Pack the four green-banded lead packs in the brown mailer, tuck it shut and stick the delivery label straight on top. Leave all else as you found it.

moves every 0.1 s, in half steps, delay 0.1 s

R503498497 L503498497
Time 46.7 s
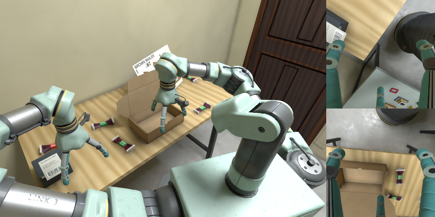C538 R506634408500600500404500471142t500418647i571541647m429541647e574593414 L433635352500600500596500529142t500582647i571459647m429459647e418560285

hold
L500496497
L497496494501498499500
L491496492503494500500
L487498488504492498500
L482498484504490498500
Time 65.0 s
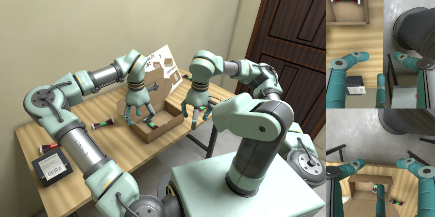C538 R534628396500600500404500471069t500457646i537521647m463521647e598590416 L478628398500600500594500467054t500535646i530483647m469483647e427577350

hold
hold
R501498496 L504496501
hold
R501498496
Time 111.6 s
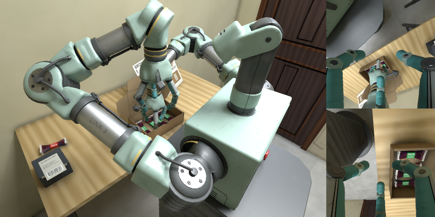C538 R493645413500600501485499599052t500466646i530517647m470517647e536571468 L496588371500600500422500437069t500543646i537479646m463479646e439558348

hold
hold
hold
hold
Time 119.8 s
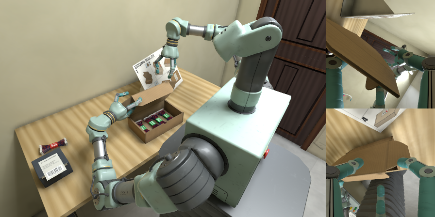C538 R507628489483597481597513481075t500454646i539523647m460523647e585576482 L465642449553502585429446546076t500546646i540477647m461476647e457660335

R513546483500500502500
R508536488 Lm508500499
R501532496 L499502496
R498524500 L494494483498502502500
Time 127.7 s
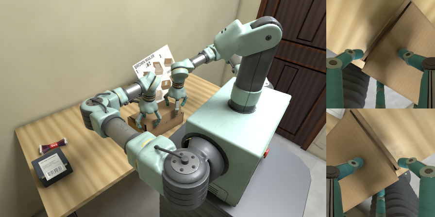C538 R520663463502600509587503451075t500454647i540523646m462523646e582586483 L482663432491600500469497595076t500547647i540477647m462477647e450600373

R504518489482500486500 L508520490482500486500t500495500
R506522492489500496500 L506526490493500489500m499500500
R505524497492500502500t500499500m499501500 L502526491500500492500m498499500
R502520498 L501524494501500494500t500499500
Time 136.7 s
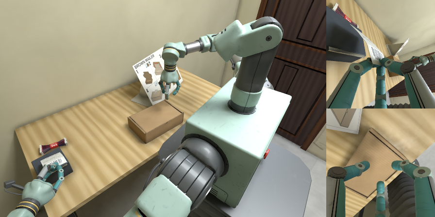C538 R504647473497600504570505429050t500467647i529517647m472516646e575579482 L405655362503514599500401514000t500509647i506497647m494497647e451631253

R424504525503522505500 L617470601522504499500
R458500514 L627474609520504498500
L630480612518502498500
L630486612514502499500
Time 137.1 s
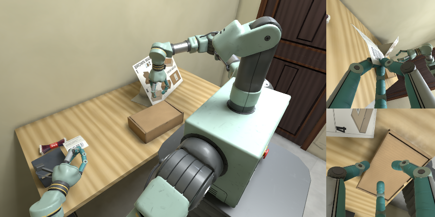C538 R494648476496600506563507423050t500467647i529517647m472516646e566580481 L422651377505503600499400503000t500509647i506497647m494497647e454638256

L630492614512502497500
L630496612510502498500
L630500612505504497500
L628504613
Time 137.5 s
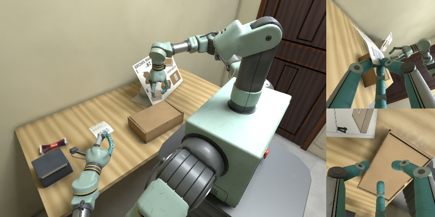C538 R494648476495600506563507423050t500467647i529517647m472516646e566580481 L447650399506496600497400496000t500509647i506497647m494497647e453650270

L628508611500502498500e461520617
L628512611498502498500e468522632
L628514611493502497500e479524644
L628512613489502498500e490520656
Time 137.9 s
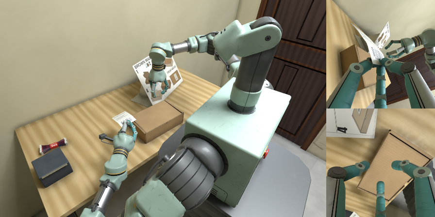C538 R494648476495600506563507423050t500467647i529517647m472516646e566580481 L469651419507496600495400496000t500509647i506497647m494497647e448654291

L626512615487502499500e504520663
L625512615485502499500
L617510609487502499500
L604508597487502499500
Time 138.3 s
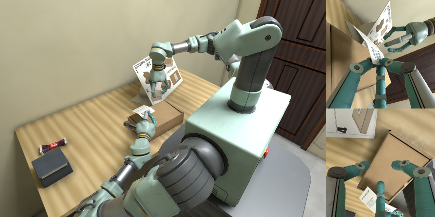C538 R494648476495600506563507423050t500467647i529517647m472516646e566580481 L490654439508503600494400504000t500509647i506497647m494497647e450657319

L577504571489500498500
L544500539494500499500
hold
hold
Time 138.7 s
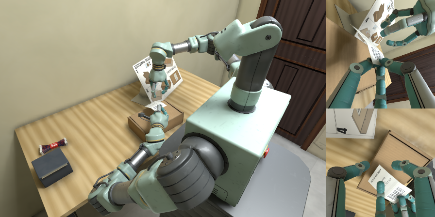C538 R494648477495600506563507423050t500467647i529517647m472516646e566580481 L500655448508508599494401508000t500509647i506497647m494497647e455658332

hold
hold
hold
hold
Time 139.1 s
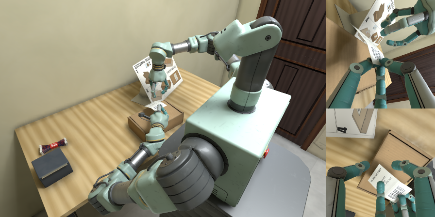C538 R494648476495600506563507423050t500467647i529517647m472516646e566580481 L500655448508508599494401508000t500509647i506497647m494497647e455658332

hold
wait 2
L499510496495500495500
R496502493 L501522494487500489500
R483524479 L501532494482500486500
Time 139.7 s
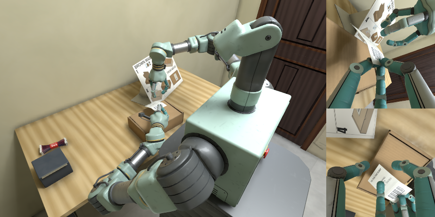C538 R494648477495600506563507423050t500467647i529517647m472516646e566580481 L500655448508508599493401509000t500509647i506497647m494497647e455658332

R465550463 L501534496482500484500
R452572451 L499532496483500487500
R452578449 L500526498485500489500
R466570460 L502516498490500492500
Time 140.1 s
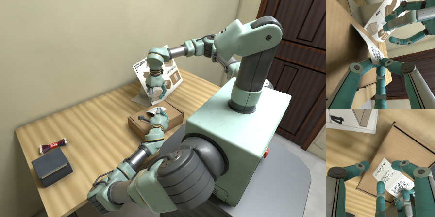C538 R489655472496600506563507423050t500467647i529517647m472516646e560584480 L500662448510518598484403519000t500509647i506497647m494497647e454657333

R486556476 L502510498494500493500
R498542490 L503504497497500497500
R503532495
R501524496
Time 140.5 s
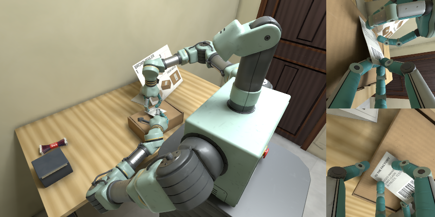C538 R485666467496600506563507423050t500467647i529517647m472516646e555591479 L500665448510522597480405524000t500509647i506497647m494497647e454657333

R502518498
hold
hold
R500508498m499501501
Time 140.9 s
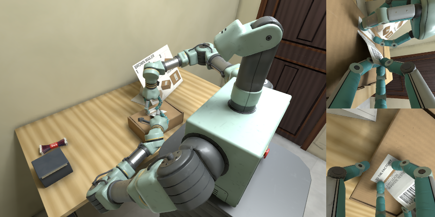C538 R485669467495600506563507423050t500467647i529516646m472516646e554593479 L500665448510522597480405524000t500509647i506496647m494497647e454657333

hold
hold
Ri499500501 Lt500497498i496502497m504502497
Rm498501501 Lt500499500i499500500m501500500
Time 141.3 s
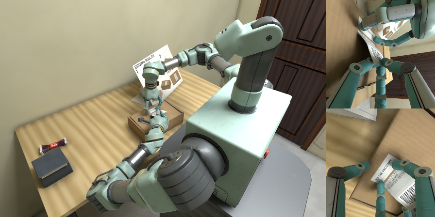C538 R485669467496600506563507423050t500467647i529517646m473516646e554593479 L500665448510522597480405524000t500509647i506497647m494497647e454657333

Lt500501500i501499500m499499500
Rm497501502 Lt500503500i503499500m498499500
Ri498500501 Lt500504500i504498500m497498500
Lt500506500i508496500m494497500
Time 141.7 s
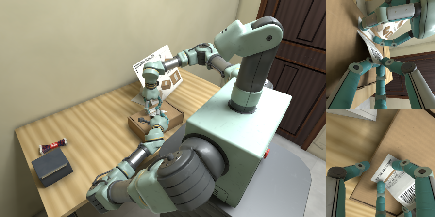C538 R485669467496600506563507423050t500467647i529517646m473516646e554593479 L500665448510522597480405524003t500511647i507495647m492495647e454657333

Rm496502502 Lt500503500i508496500m495497500
Ri498500501 Li509496501
Li508497501
hold
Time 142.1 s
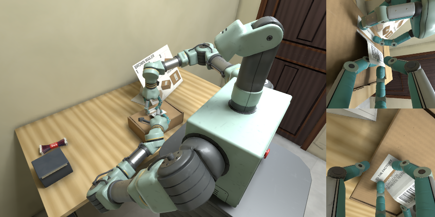C538 R485669467495600505563507423050t500467647i529517647m472516647e554593479 L501665448511522597480405524015t500515647i512491646m487492647e454657333

L500498492500502500500
Ri499499501 L505498485500504500500i504501501
Rm496503501 L511498477500510500500
L516498472500512500500i502502501
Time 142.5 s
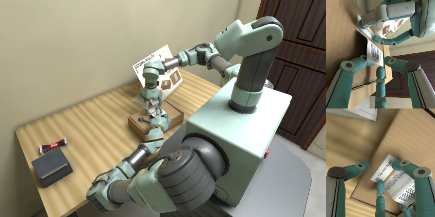C538 R485669467496600505563507423050t500467647i528517647m472516647e554593479 L501665447512522597481405524017t500515647i516490647m487492647e453656332

L520498469500514500500i501502500
Ri499498501 L522498470500514500500i497501500
L506492464500516500500
L481484451500518500500i497500500
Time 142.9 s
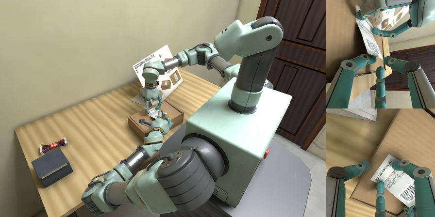C538 R485669467496600506563507423050t500467647i528517647m472516647e554593479 L504665442519522596482405525017t500515647i517492647m487492647e451655330

R502502498m496503501 L453476439500520500500
R502492498m496503501 L437468432500520500500
R506480488502488500500 L429460432500516500500
R515472476500470498500i500498500 L427452432500512500500
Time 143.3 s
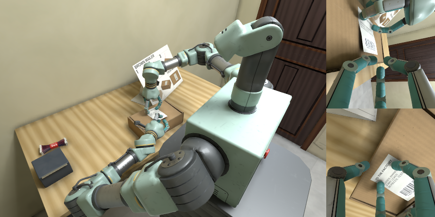C538 R485668467496600506563507423051t500467647i528516648m469518647e554592479 L497661432530522593486405528015t500515647i514492647m487492647e438642318

R526472459499448496500i501500499m502499500 L428448434500510500500
R535484447496434493500i501501499m503498499 L428448436500508500500
R535498445496432493500e498484498 L441458448500506500500
R528514453497444495500 L464472469
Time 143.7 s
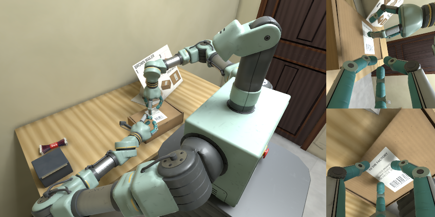C538 R489665460497600504583504445051t500467647i528516647m470517647e556589479 L485653421535523591487405529015t500515647i514492647m487492647e429628305

R519524467498462498500
R511526483498480500500 L500496498
R507524494497492497500
R502516500496498491500
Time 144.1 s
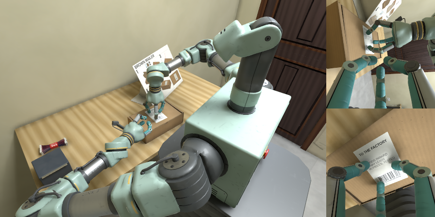C538 R492669455498600502593502464050t500467647i529516647m471517647e556589479 L482651418536522590487405529015t500515647i514492647m487492647e429626303

R502510498500500492500
R503510495511502502500
R507510496510500508500
R506510499498500509500
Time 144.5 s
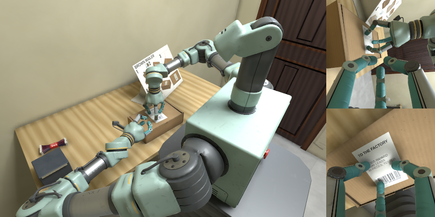C538 R492669455499600504594502465049t500468646i529516647m472516646e554589479 L482651418536522590487405529015t500515647i514492647m487492647e429626304

R505510503489500507500
Rm499501502
hold
R502508500
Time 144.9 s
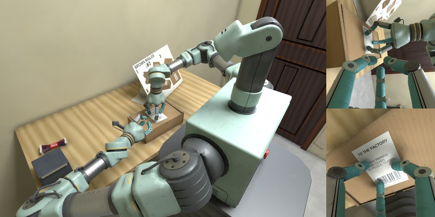C538 R492670455496600501594504465050t500467647i528516645m471516646e557591480 L482651418536522590487405529015t500515647i514492647m487492647e429626304

R502510500498500500500i501501502
hold
Rm500502501
Ri501500503
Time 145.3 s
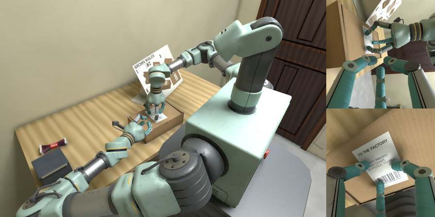C538 R492669455496600500594504465050t500467647i528516645m471516647e557591480 L482651418536522590487405529015t500515647i514492647m487492647e429626304

Ri502500503
R504510499
L500500502
Ri503501502
L502500502
Ri504501502m500501500
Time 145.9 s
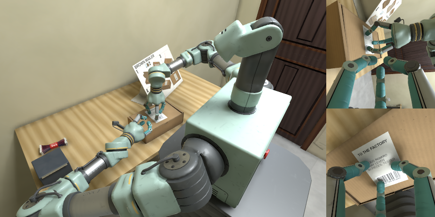C538 R492669455496600501594504465049t500467647i527516646m471517647e557590480 L482651418536522590487405529015t500515647i514492647m487492647e429626304

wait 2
R502480500t500497500i508503503m497502500 Lt500504500i502499500m497498500
R506452501t500490500i515508502m490506499 Lt500512500i510494500m490494500
R518434506i516509501 Lt500517500i514492500m485492500
R540434514i505504499m494503500
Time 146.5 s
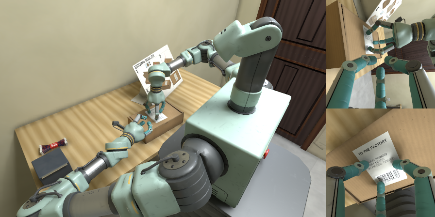C538 R492665456496600500594504465064t500461647i537520649m467520647e559587480 L482651419536522590487405529028t500523647i519489647m482489647e429626304

R574440528i499500498
R604440544500500498500i496498499
R625436556
R633432560
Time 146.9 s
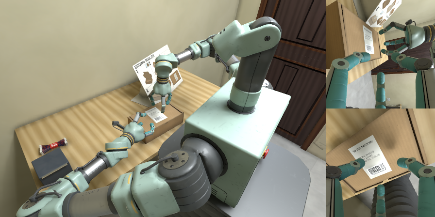C538 R505655461496600500594504465071t500457647i538522647m463522647e577581483 L482651418536522590487405529049t500533647i528484647m472484647e429626304

R623434554500500500500
R607444546
R568462528500500500500
R533480511
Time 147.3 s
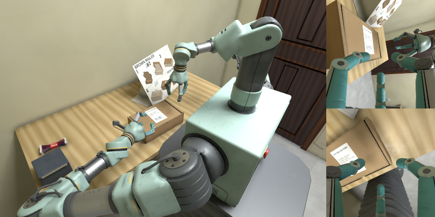C538 R524646470495600500594504465070t500457647i537522647m463522647e595579482 L482651419536523590487405529049t500533647i528484647m471484647e429626304

hold
hold
R500498498
hold
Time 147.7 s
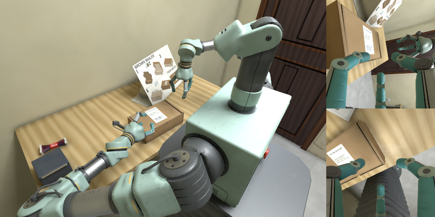C538 R528643471496600500594504465070t500457647i537521647m463522647e600579481 L482651419536523590487405529049t500533647i528484647m471484647e429626304

hold
hold
L501496496
hold
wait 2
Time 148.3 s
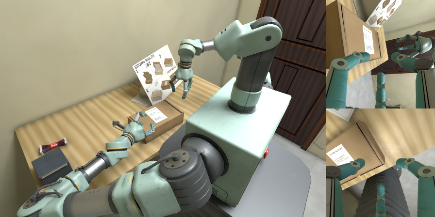C538 R528644471496600500594504465070t500457647i537521647m463522647e600579481 L482651418536523590487405529049t500533647i528484647m471484647e429626304

hold
hold
hold
hold
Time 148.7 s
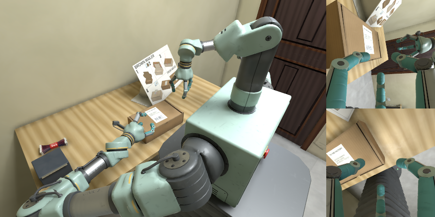C538 R528644471496600500594504465070t500457647i537521647m463522647e600579481 L482651418536523590487405529049t500533647i528484647m471484647e429626304

hold
hold
hold
hold
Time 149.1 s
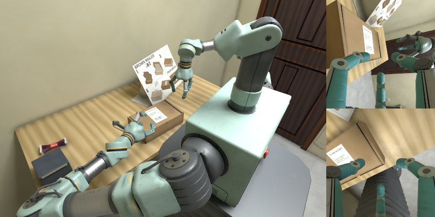C538 R528644471496600500594504465070t500457647i537521647m463522647e600579481 L482651418536523590487405529049t500533647i528484647m471484647e429626304

done
